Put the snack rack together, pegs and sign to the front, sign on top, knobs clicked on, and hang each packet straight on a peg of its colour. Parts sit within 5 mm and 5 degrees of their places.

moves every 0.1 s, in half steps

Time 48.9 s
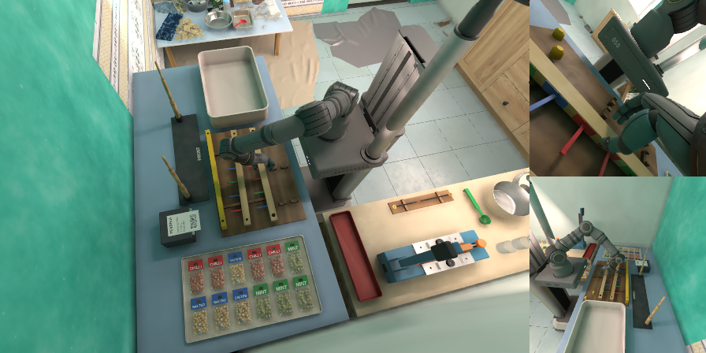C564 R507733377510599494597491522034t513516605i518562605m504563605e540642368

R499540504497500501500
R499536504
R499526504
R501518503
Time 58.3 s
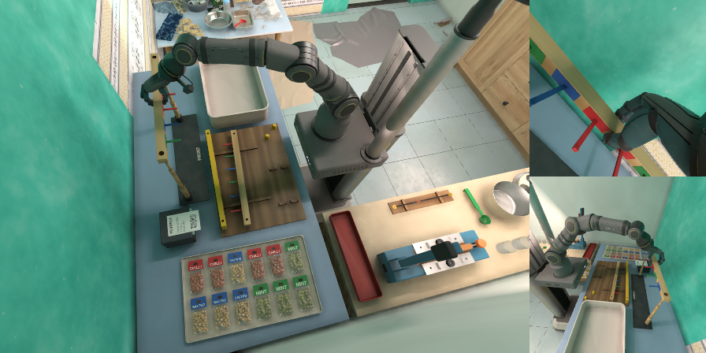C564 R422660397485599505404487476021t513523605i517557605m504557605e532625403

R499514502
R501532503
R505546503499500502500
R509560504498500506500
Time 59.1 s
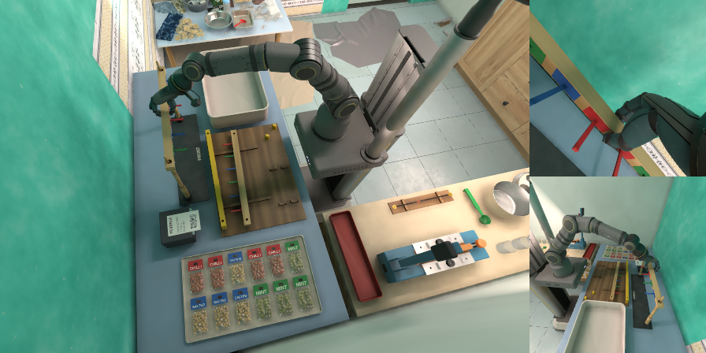C564 R424675398481598504404483476021t513523605i517557605m504557605e534622404

R504530501498500506500
R503520502496500509500
R503514502497500512500
R503510502
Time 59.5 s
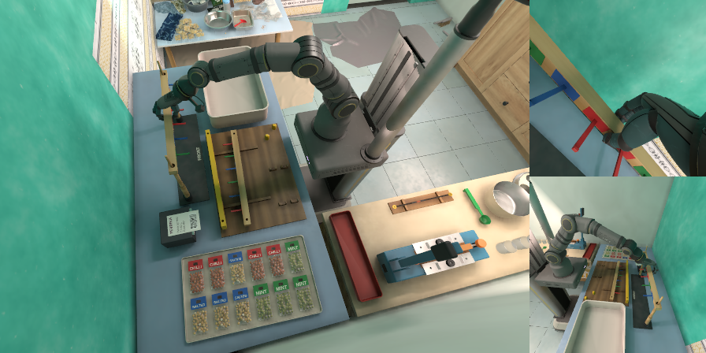C564 R424680398477597503405478476021t513523605i517557605m504557605e535621405

R502508501499500502500
R499506502501500496500
R497506501501500491500
hold
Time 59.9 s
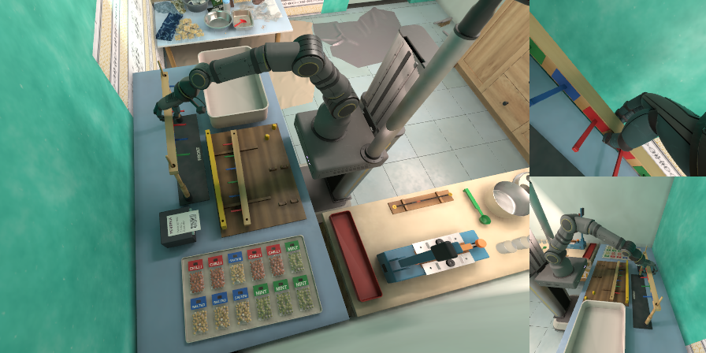C564 R424681398477597503405478476021t513523605i517557605m504557605e535621405

hold
R499498502501500498500
hold
R500498500
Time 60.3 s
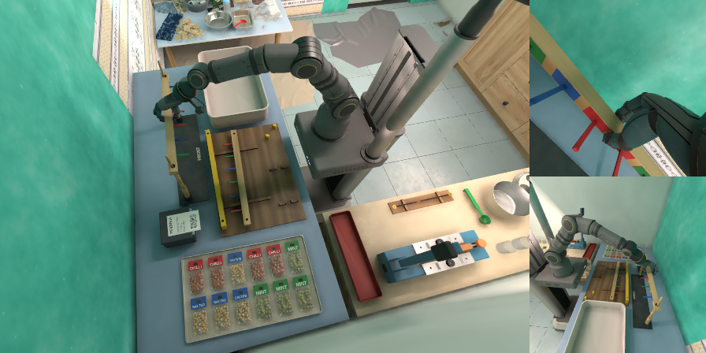C564 R424682398479598503405480476021t513523605i517557605m504557605e534622405

hold
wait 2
R499502502501500496500
R496506499502500494500
R491516499503500488500
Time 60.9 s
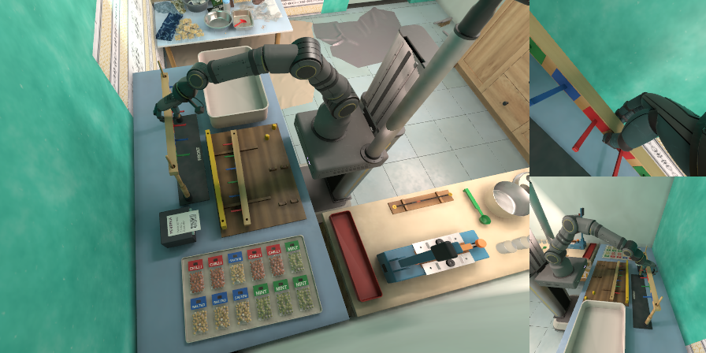C564 R424682397480598504405482476021t513523605i517557605m504557605e534623404

R489528498504500483500e470532480
R488542499504500483500
R489558498503500485500
R494570498
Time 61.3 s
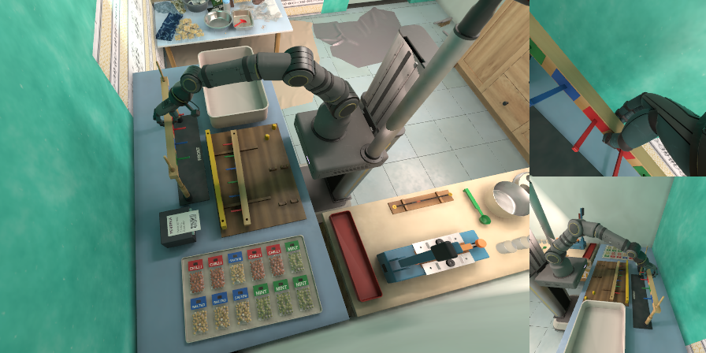C564 R422688397489599506403491476021t513523605i517557605m504557605e529628402

R497578501
R500582500
R500582500
R500574500
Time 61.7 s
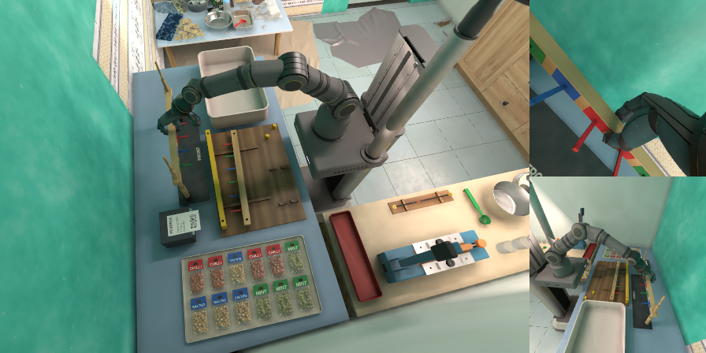C564 R422701397491599506403493476021t513523605i517557605m504557605e525632402

R502564501
R502544501
R502528501t500509498i500493498m500496499
Rt500503499i500498499m500499499
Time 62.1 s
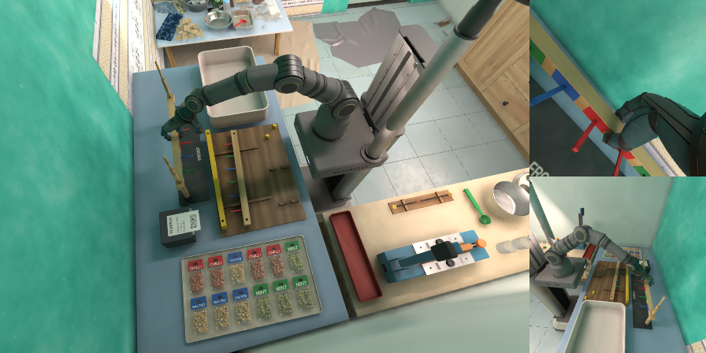C564 R422710397491599506403493476022t513523605i517557605m504557605e523634402

R500506500t500499500i500501500m500501500
Rt500499500i500502500m500502500
R500500500501500498500t500499500i500502500m500502500
Rt500498500i500502500m500503500
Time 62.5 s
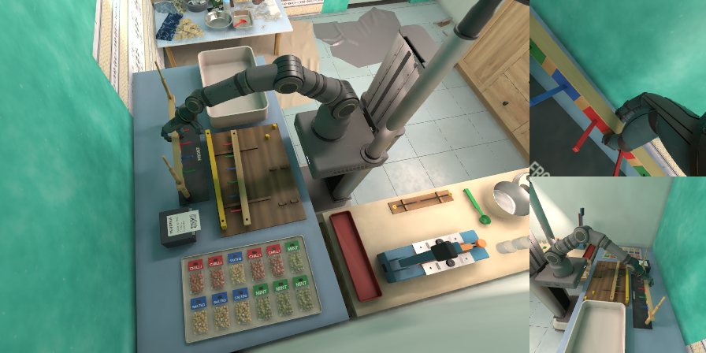C564 R422711397491599506403493476026t513521605i518559605m504559605e523635402

Rt500494500i500505500m500505500
Rt500493500i500506500m500505500
Ri500504500
hold
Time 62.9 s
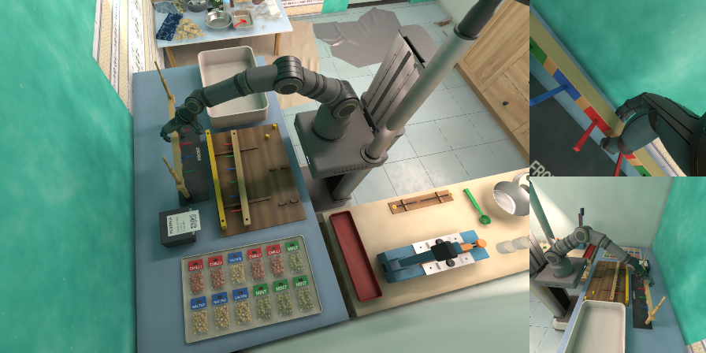C564 R422711397491599507403493476037t513515605i518564605m504564605e523635402

hold
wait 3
R502482501
R504464501500496500500t500502500i500498500m499498500
R521456495499478497500t500506499i500497500m500499500
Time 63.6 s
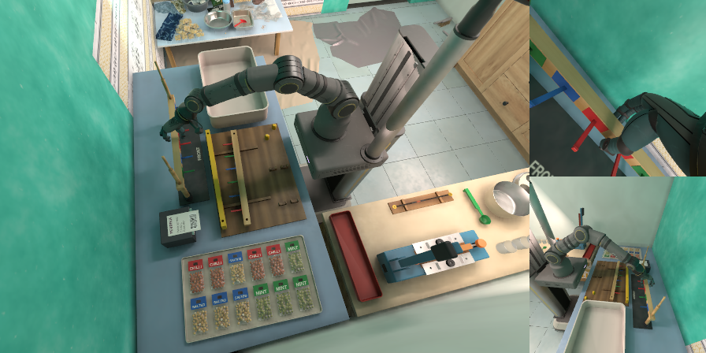C564 R422709397492599507403493475038t513514605i518564605m504564605e524634402

R541458486501456496500t500502500i500498500m500498500
R561468478500434493500m500499500
R572474472500420493500
R579480469500412493500
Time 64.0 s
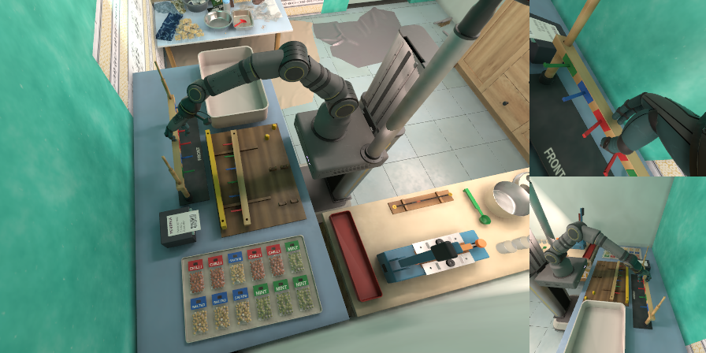C564 R430703394493600505414497449034t513516605i518562605m504563605e527628410

R583482467501408491500
R583484467501406491500
R583488467501406491500e501498520
R582494469500406490500e495506511
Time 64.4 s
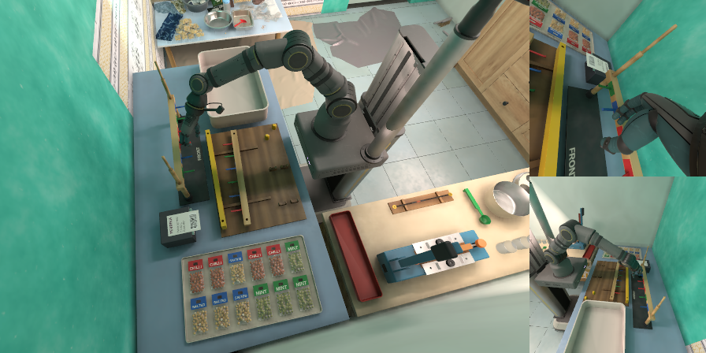C564 R444701389495600503450500413034t513516605i518562605m504563605e529626417

R578500471500406490500
R573506470500408490500
R571512473501408488500
R568520474501408488500
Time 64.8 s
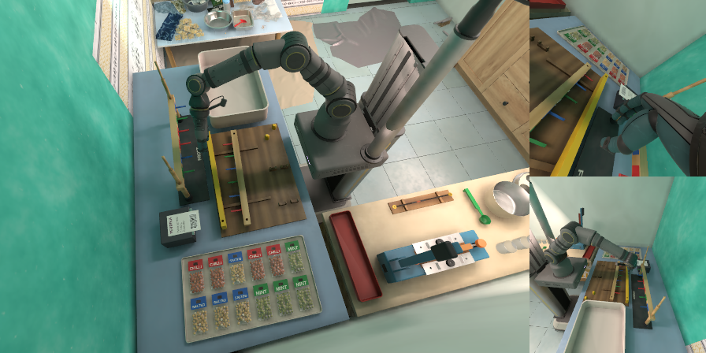C564 R456701384498600502499502400034t513516605i518562605m504563605e527628417

R565526476501408488500
R560534476500408490500
R556540478500408490500
R553546478500408490500
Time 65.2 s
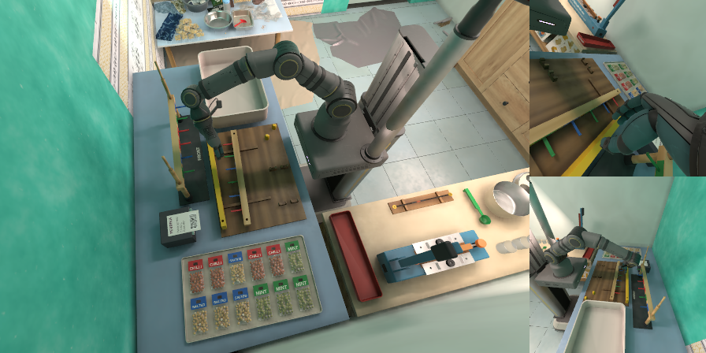C564 R466706380503600503549501413034t513516605i518562605m504563605e522634415

R550552480501408491500
R547558481501408491500
R544562482500410490500
R544564482500410490500
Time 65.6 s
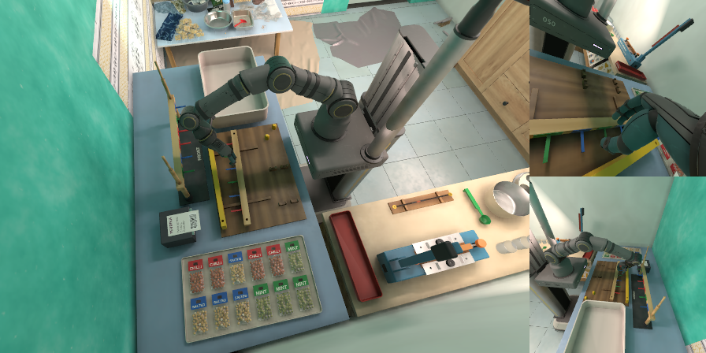C564 R474715377506600505585498448034t513516605i518562605m504563605e517643409

R544566482500410490500
R543564483500412493500
R540560484500416493500
R532548488500432493500
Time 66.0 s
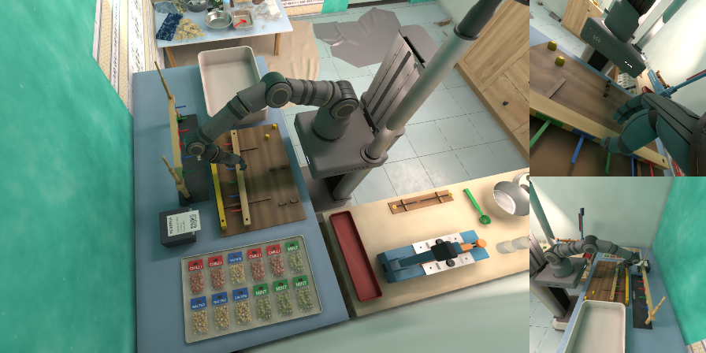C564 R481726374507599508600493495034t513516605i518562605m504563605e515650401

R524534490499452494500
R515520496499472497500
hold
hold
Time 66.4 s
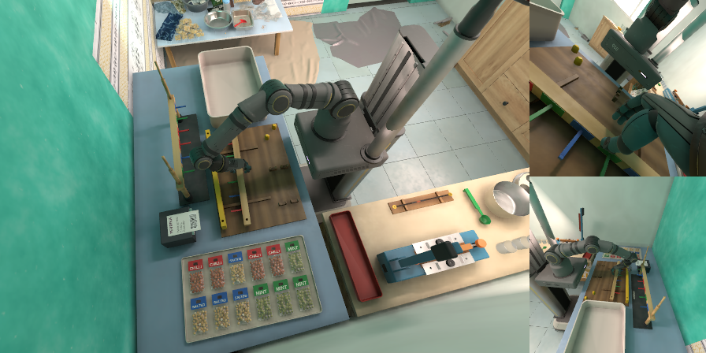C564 R484731373508599509598491517034t513516605i518562605m504563605e515652397

hold
hold
R499506502
R499514502
R498528503502500501500
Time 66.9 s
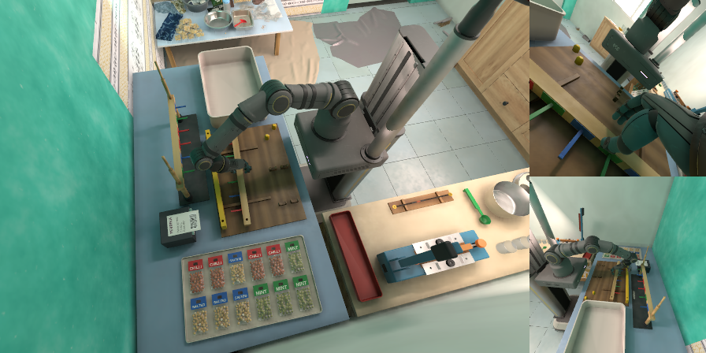C564 R484731373507599510598491517034t513516605i518562605m504563605e515653397

R499536504
R499540504
R501536503
R501528503
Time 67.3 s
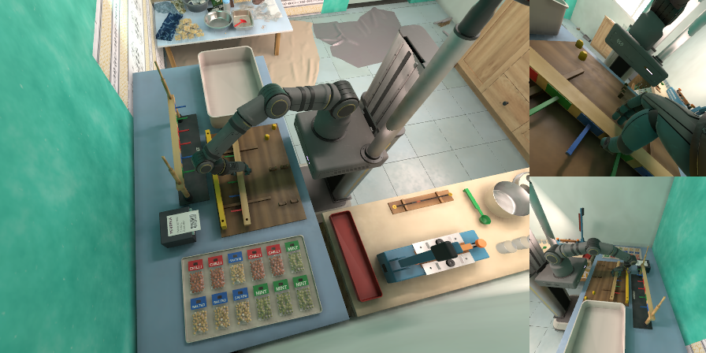C564 R484737373507599510598491517034t513516605i518562605m504563605e514656396

R500518500
hold
R500504500
hold
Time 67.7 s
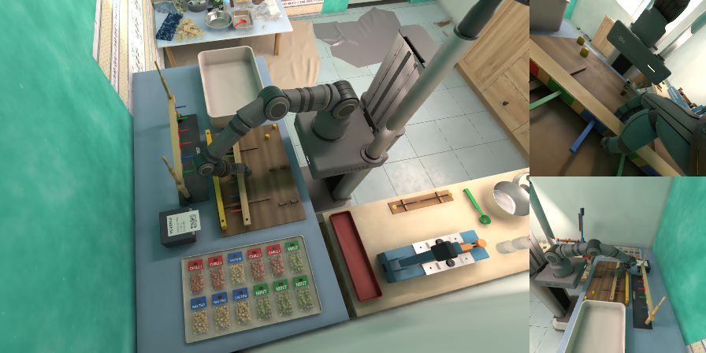C564 R484740373507599510598491517034t513516605i518562605m504563605e514658396

Rt500503500i500497500m500498500
Rt500505500i500495500m500495500
Rt500506500i500495500
Rt500505500i500495500m500495500
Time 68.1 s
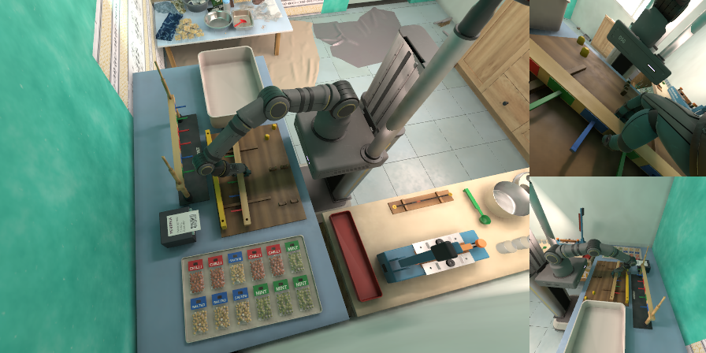C564 R484740373507599510598491517025t513520605i518558605m504558605e514658396

Rt500503500i500495500m500495500
Rt500500499i500499500m500495500
Rt500509498i500495499m500499499
Rt501518495i500491497m500497498
Rt502524492i499487495m500495497
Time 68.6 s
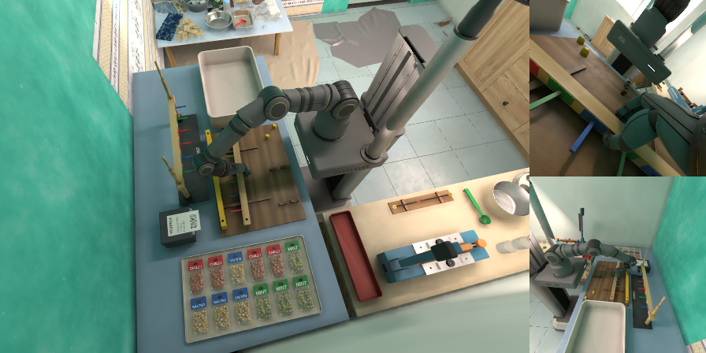C564 R484740373507599510598491517022t513522605i518556605m503557605e514658396

hold
Ri499486496m500493498
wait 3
R499488502
R499474502
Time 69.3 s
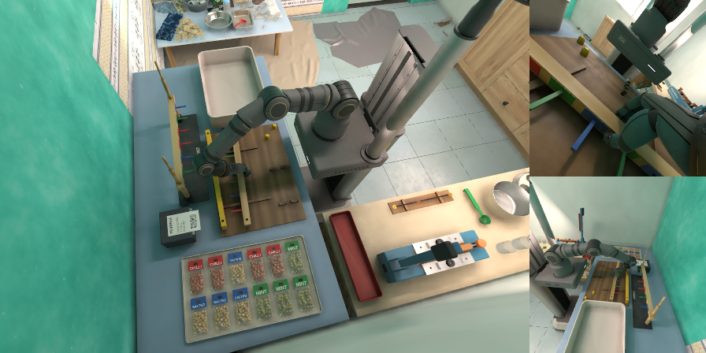C564 R484740373507599510598491517021t513523604i517556606m503557605e514658396

R499448502
R501428503500502500500
R501416506500508500500
R502418508500516500500
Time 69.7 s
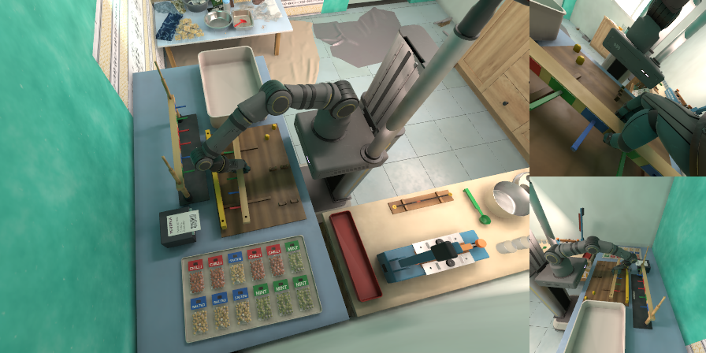C564 R484730373507599510598492516021t513523604i517556606m503557605e515652397

R501428513500528500500e514452522
R502438518498538499500e514454526
R501446523500546500500t502521493i500485495m501492497
R500450524500550500500
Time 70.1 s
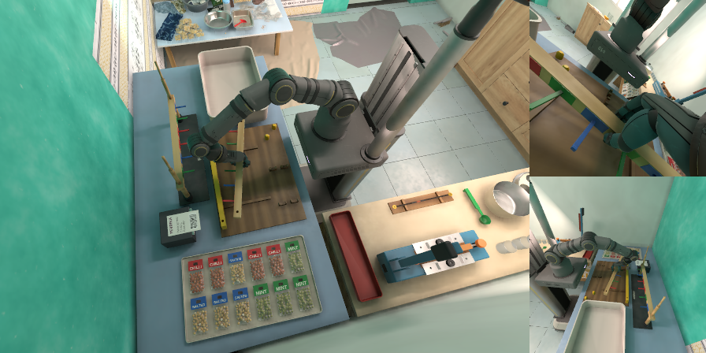C564 R484720376508599508600492498021t513523604i517556606m503557605e518644401

R500452524500550500500
R500452524497550501500
R500452524497552501500
R503452524497552501500
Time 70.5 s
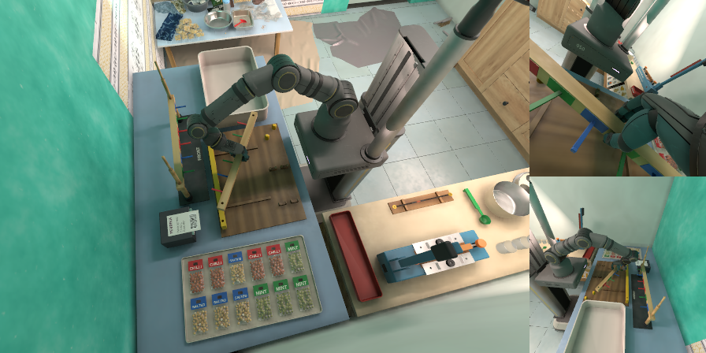C564 R484712379510599505595492470021t513523604i517556605m504557605e520637408

R503452524499552502500
R503452524500550500500
R500452524500550500500
R500452524500550500500
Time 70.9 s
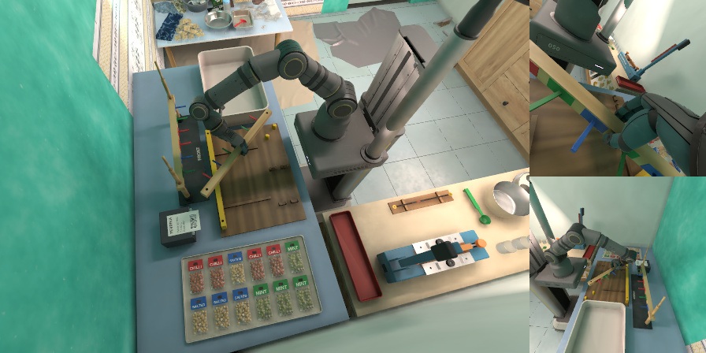C564 R485705383511599502583492445021t513523604i517556605m504557605e525630413

R500452524499550502500
R503450524499550502500
R503452524497552501500
R503452524497552501500
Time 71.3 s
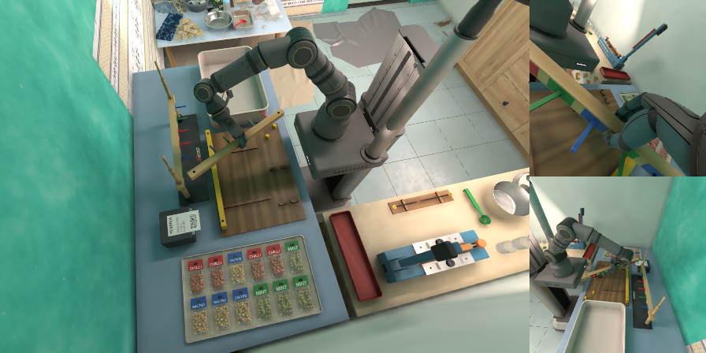C564 R485697386510600498564493424021t513523604i518556605m504557605e532623417

R500452524498550499500
R499452523500550500500
R494454523500550500500
R491454520499550502500
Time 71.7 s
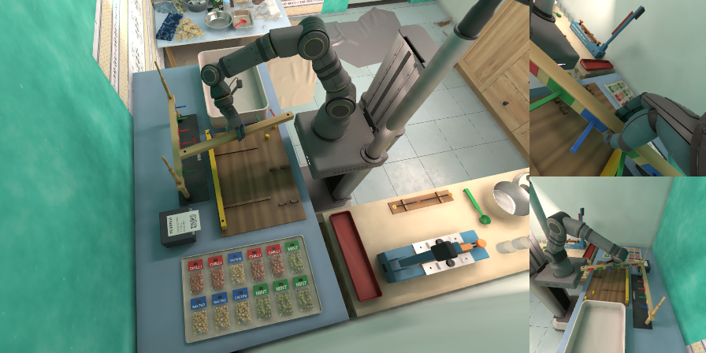C564 R485690390509600495540492409021t513523604i518556605m504557605e540617419

R487456520497550501500
R482456519497550501500
R478456519497552501500
R473456518497550501500
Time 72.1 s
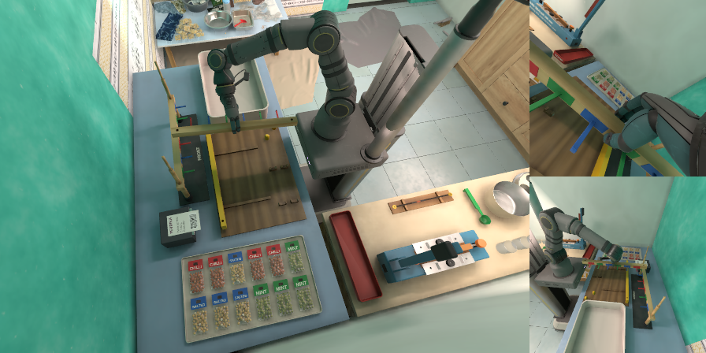C564 R482683393506599492513491401021t513523604i518556605m504557605e547614420

R467458516497552501500
R463460516497550501500
R458460512498550499500
R453460512499550502500
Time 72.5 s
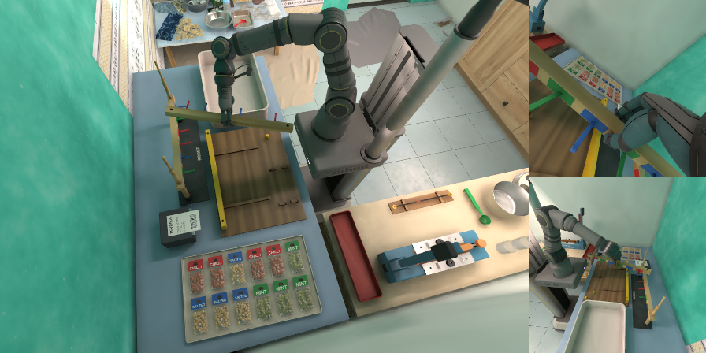C564 R477677395504599489485490402021t513523604i518556605m504557605e551612420

R449460511499552502500
R444462511497552501500t503521493
R440462510497550501500
R437464511497550501500
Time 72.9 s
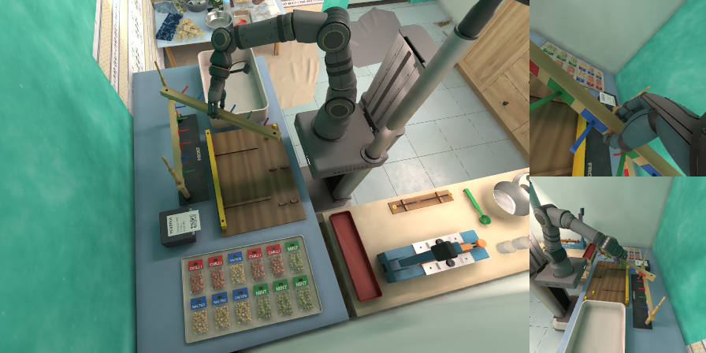C564 R468671397500599488458489410021t513523604i518556605m504556605e552611419

R436464509497550501500
R436464509497552501500
R437462508497552501500
R436462509497552501500
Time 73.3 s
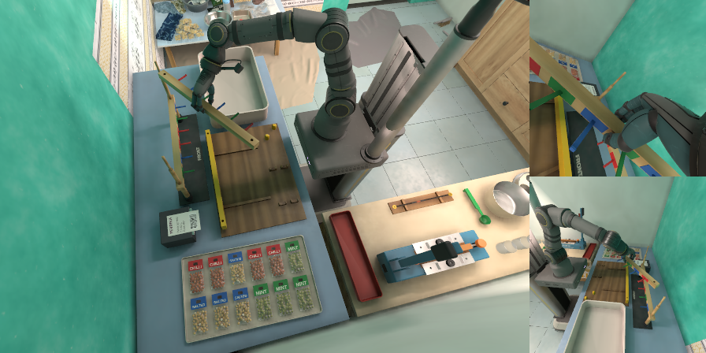C564 R458665398497599487434488426021t513523604i518556605m504556605e551611419

R437462508498550503500
R436462509498550503500
R437462508498550503500
R436464509497550501500
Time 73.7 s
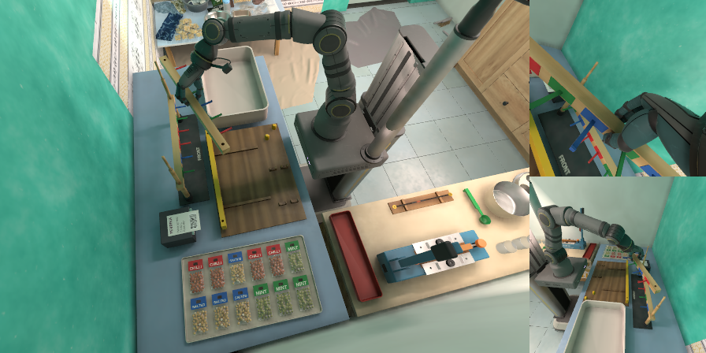C564 R447659399492599487416486447021t513523604i518556605m504556605e549612417

R435466507497548501500
R435470504497546501500
R431478499497538501500
R428488495499528502500
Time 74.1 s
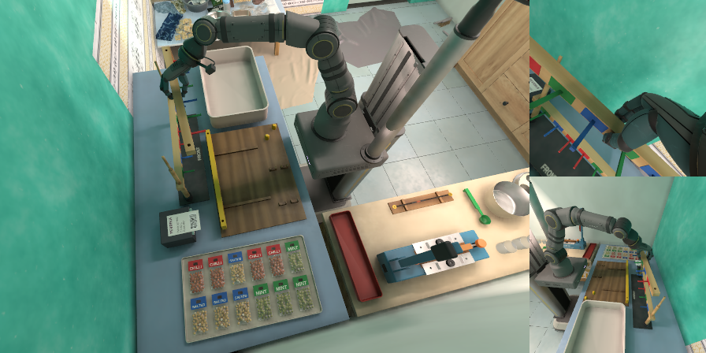C564 R437654400489599488406486470021t513523604i517556605m504556605e544615415

R426498491499516502500
R429506488
R442508490
R457508492
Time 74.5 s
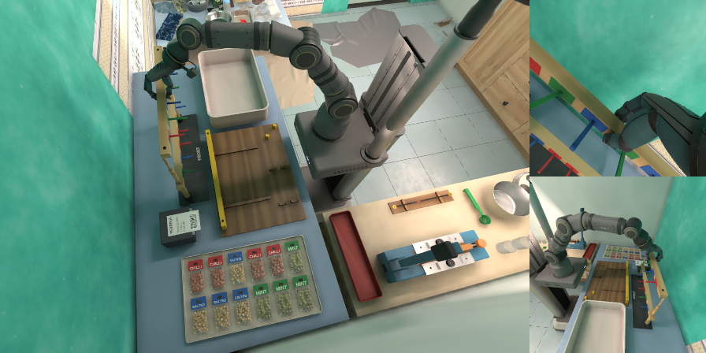C564 R425655398488599488404486477021t513523604i518556605m504556605e533622413

R475504495
hold
hold
hold
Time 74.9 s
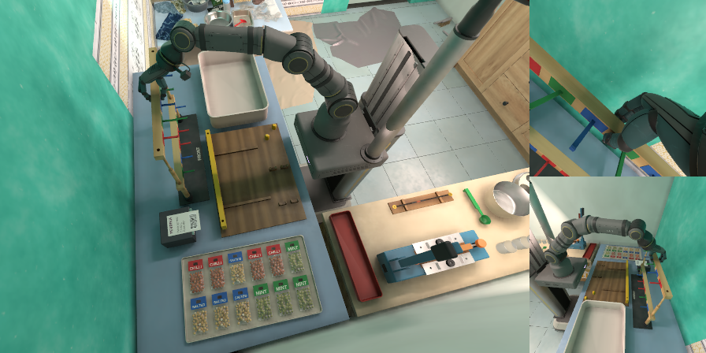C564 R422656397488599488404485477021t513523604i518556605m504556605e530625413

hold
hold
R501502498502500501500
R501506498504498501500
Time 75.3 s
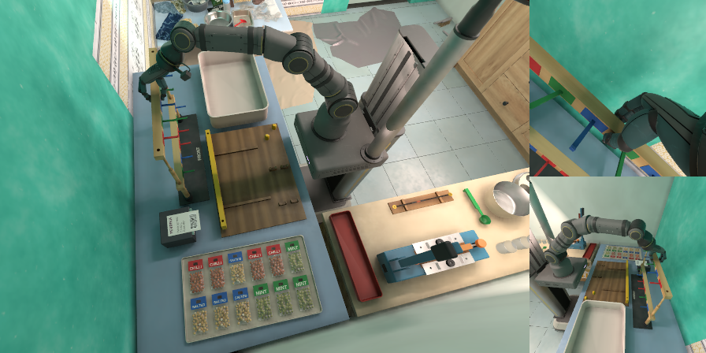C564 R422656397488599489404485477021t513523604i517556605m504556605e530625413

R501510498506498502500
R500512500
R499512502
R501508503502500501500
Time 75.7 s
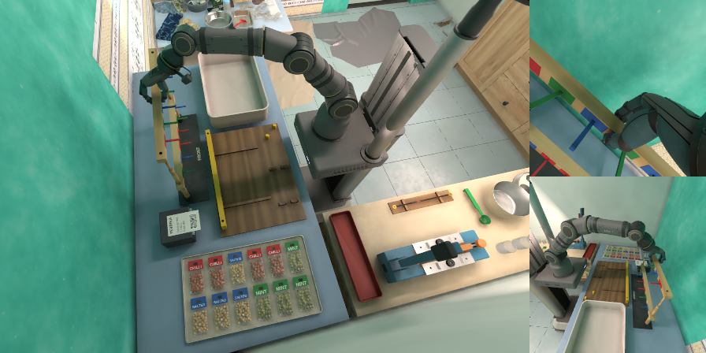C564 R422658397487599491404485476021t513523604i518556605m504556605e530625412

R501504503
hold
hold
hold
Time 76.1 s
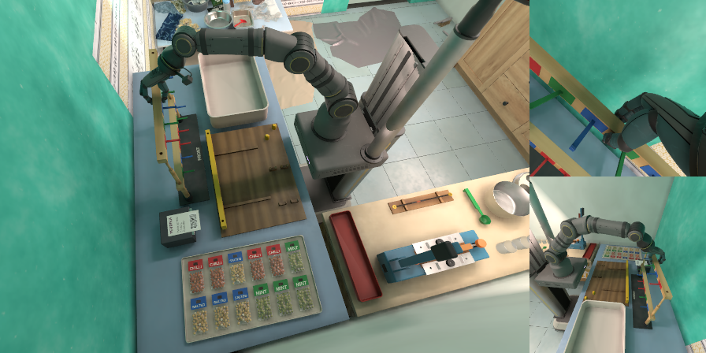C564 R422659397487599491404485476021t513523604i518556605m504556605e530624412

R500506500498500499500
R500512500497498498500
R499516502
R499512504497500498500
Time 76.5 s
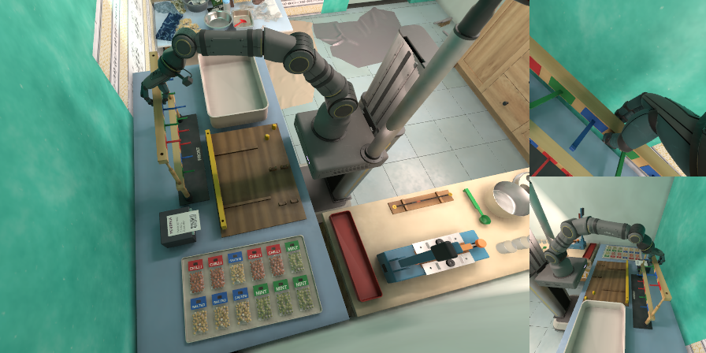C564 R422661397488599490404486475021t513523604i517556605m504556605e530625413

R499508504
hold
hold
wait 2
R500504500498500499500
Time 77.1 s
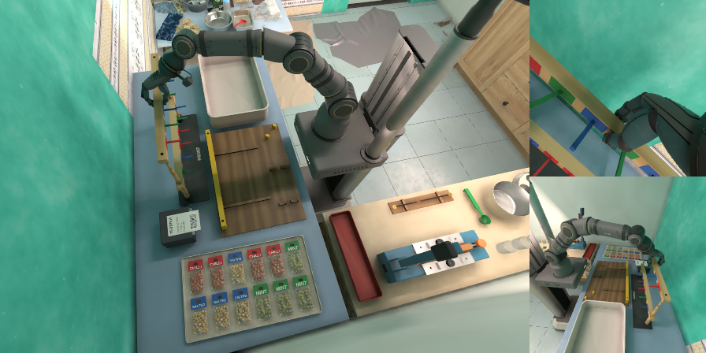C564 R422662398488599489404486476021t513523604i518556605m504556605e530625413

R500512500
R500530500498498496500
R499546502499498494500t501520493i500485495
R499562502499500494500
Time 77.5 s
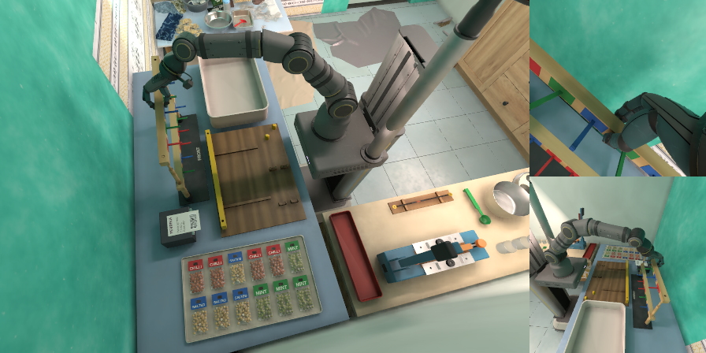C564 R422665397490599489404487475021t513523604i518556605m504556605e529626413

R498570499499500494500
R500568500501500496500
R500558500
R499540502
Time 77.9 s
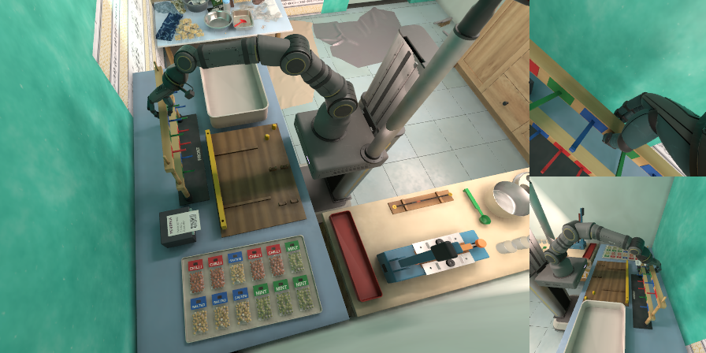C564 R422676397493599489404490475021t513523604i519556605m504556605e528627413

R500526500t501516496i499489497m500494498
R500512500t500505499i500496499m500498499
Rt500499500i500501500m500501500
Rt500499500i500502500m500502500
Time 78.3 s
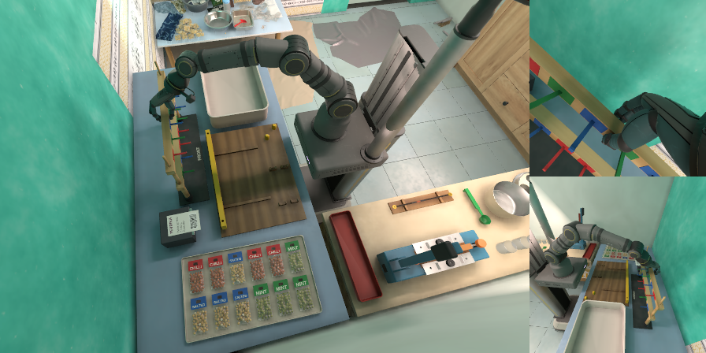C564 R422680397493599489404490475023t513521605i519556605m504557605e527627413

Rt500499500i500502500m500502500
Rt500498500i500502500m500502500
Rt500494500i500505500m500505500
Rt500494500i500506500m500506500
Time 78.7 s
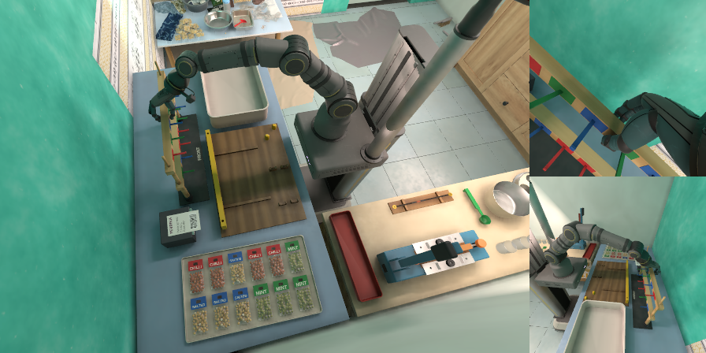C564 R422680397493599489404490475029t513518605i519560606m504560605e527627413

Ri499505500
hold
hold
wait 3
R502484501
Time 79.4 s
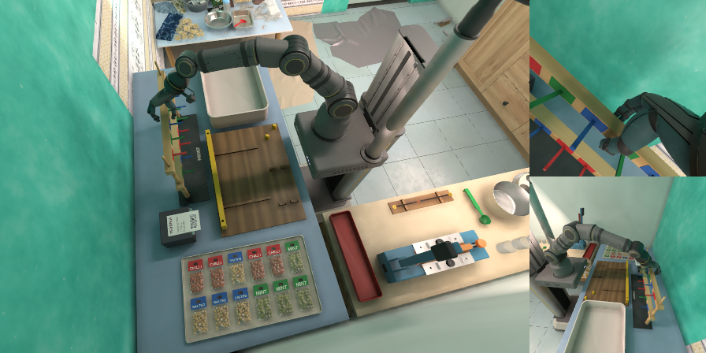C564 R422680397493599489404490475038t513514605i518565606m504564605e527627413

R506466499t500503500i500497500m500498500
R528448495505504503500t500506499m500499500
R555442487511510505500t500512498i500493499m500497500
R588440480518516510500t500502500i500498500m499500500
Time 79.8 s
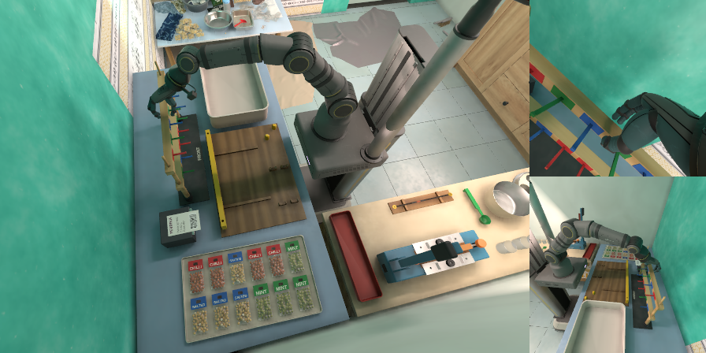C564 R425674397491599491403489477029t513520604i518561605m504563605e532623412

R610444473522518510500t499497500i500501500m500499500
R621448471524520511500
R621454471524520511500m500499500
R614464471520518509500
